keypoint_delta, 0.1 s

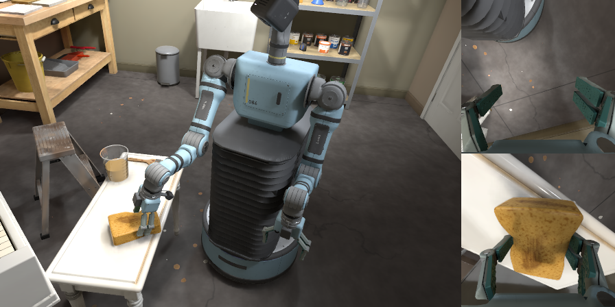R -258 851 774, -32 95 2, 44 17 -88, 89. L 240 862 693, 0 100 0, 91 0 -41, 120. Camera 1382, 4 57 82, 100 -7 0

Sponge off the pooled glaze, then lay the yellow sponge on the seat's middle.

R492502519501500498497501507 L500500500
